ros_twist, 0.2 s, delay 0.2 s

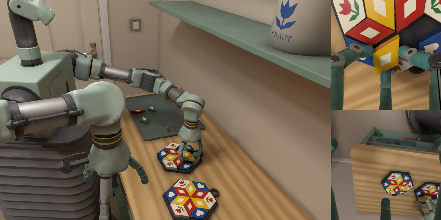R 355 -374 284, 0 0 -100, 0 100 0, 142, tips 0 -82 147, 71 41 147, -71 41 147. L 576 40 52, 0 0 -100, -32 95 0, 42, tips 0 29 146, 26 -14 146, -24 -14 146. Base. Camera 468 -773 749, 0 86 -51, 100 2 4

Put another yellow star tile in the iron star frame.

right_twist: {linear: {x: 0.000, y: 0.000, z: 0.000}, angular: {x: 0.00, y: 0.00, z: 0.00}}
right_gripper: {position: 0.142}
right_thumb: {thumb_x: 0.000, thumb_y: 0.000, thumb_z: 0.000}
right_index: {index_x: 0.000, index_y: 0.000, index_z: 0.000}
right_middle: {middle_x: 0.000, middle_y: 0.000, middle_z: 0.000}
left_twist: {linear: {x: 0.000, y: -0.001, z: 0.004}, angular: {x: -0.03, y: -0.01, z: 0.04}}
left_gripper: {position: 0.026}
left_thumb: {thumb_x: 0.000, thumb_y: 0.000, thumb_z: 0.000}
left_index: {index_x: 0.000, index_y: 0.000, index_z: 0.000}
left_middle: {middle_x: 0.000, middle_y: 0.000, middle_z: 0.000}
cmd_vel: {linear: {x: 0.000, y: 0.000}, angular: {z: 0.00}}
